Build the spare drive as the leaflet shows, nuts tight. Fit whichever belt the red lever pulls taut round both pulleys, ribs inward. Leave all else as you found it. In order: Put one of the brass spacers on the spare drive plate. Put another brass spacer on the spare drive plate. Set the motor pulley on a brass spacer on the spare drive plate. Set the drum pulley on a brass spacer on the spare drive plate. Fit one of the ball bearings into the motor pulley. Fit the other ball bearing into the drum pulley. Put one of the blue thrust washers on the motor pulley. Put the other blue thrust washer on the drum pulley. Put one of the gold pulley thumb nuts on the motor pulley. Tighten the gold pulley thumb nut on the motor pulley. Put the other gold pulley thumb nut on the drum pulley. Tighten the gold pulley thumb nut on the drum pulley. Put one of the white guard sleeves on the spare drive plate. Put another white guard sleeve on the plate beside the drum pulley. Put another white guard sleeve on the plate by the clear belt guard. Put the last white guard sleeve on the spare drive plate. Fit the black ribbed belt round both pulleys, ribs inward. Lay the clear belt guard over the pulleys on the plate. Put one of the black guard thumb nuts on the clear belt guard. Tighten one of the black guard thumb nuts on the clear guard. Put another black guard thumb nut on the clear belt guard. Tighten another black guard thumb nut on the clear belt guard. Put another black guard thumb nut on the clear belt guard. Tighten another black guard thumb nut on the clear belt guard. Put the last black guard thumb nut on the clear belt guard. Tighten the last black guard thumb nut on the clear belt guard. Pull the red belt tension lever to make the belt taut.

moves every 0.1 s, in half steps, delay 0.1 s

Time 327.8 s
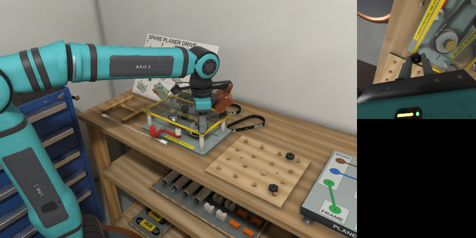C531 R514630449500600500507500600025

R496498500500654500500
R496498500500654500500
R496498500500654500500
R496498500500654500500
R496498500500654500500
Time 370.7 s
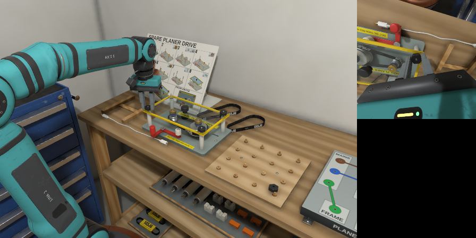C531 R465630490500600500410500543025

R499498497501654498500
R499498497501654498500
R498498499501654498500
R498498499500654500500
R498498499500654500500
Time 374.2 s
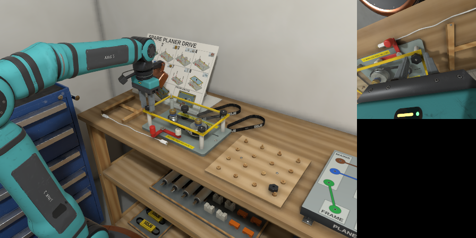C531 R465630490500600500423500563039

R499498497500344500500
R498498499499344502500
R498496499499346502500
R498498499500346500500
R499498497500346500500
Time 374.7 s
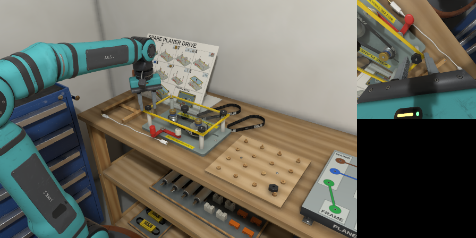C531 R465630490500600499406500465039

R499498497500346500500
R499498497500350500500
R498498499499386502500
hold
hold
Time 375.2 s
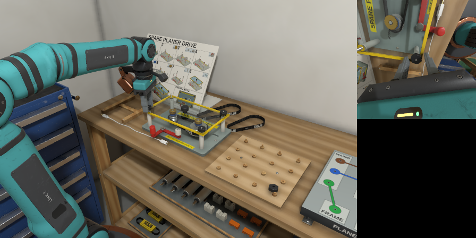C531 R465630490500600500479500402039

R501498498500492500500
hold
hold
hold
R498498499500504500461
R498498499500514500500
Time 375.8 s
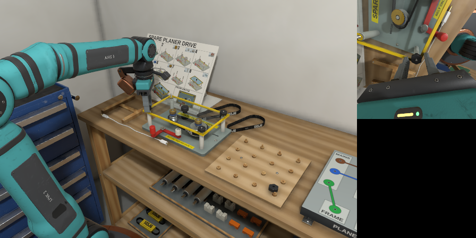C531 R465630490500600500491500400039

R498498499500552500500
R498498499500594500500
R498498499501626498500
R498498499501642498500
R498498499501646498500
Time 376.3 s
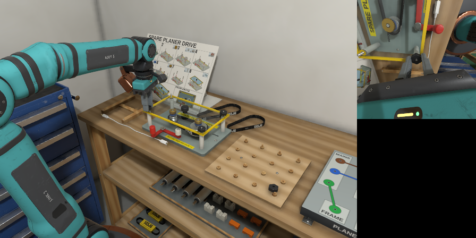C531 R465630490500600500446500416025

R498498499501648498500
R498498499501650498500
R498498499501650498500
R498498499501650498500
R498498499501650498500
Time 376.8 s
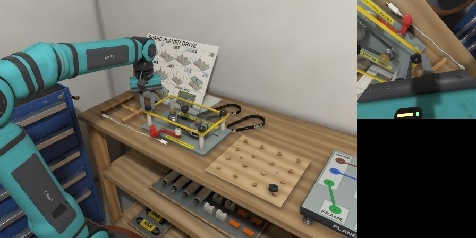C531 R465630490500600500400500500025

R498498499501650498500
R498498499501650498500
R498498499501650498500
R498498499499648497500
R498498499499648497500
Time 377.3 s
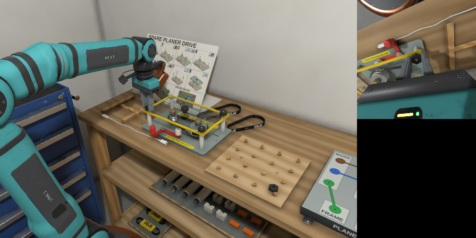C531 R465630490500600500438500578025

R498498499498650499500
R498498499500650500500
R498498499500652500500
R498498499500652500500
R499498497500646500500
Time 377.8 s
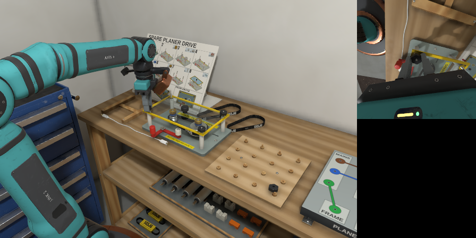C531 R465630490500600500540500591027

R499498497500608500500
R499498497500564500500
hold
hold
hold
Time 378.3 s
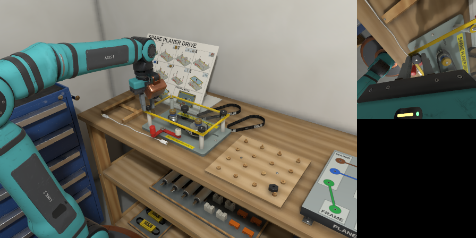C531 R465630490500600500584500554026

hold
R498498499500542500500
R499498497500580500500
R499498497500582500500
R499498497
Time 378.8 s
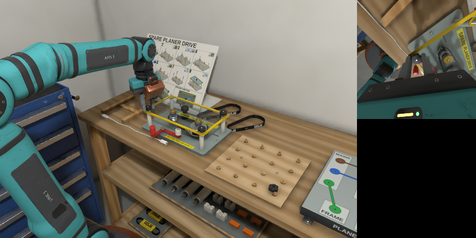C531 R465630490500600500594500535027

hold
hold
R498498499500504500500
hold
hold
R498496499500502500512
